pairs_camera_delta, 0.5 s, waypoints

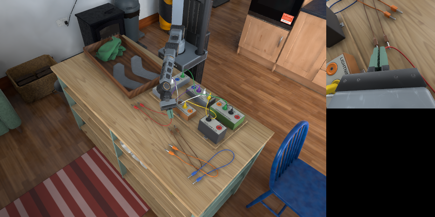R 49 49 1438, 25 96 -15, -95 21 -21, 2. Base. Camera 1171, 1 -67 -74

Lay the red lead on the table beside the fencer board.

position x=-10 y=+14 z=+30 rotation rx=+0.1 ry=-3.3 rz=-3.6 grip=+28 | base forward=+0 left=+0 turn_left=+0.0
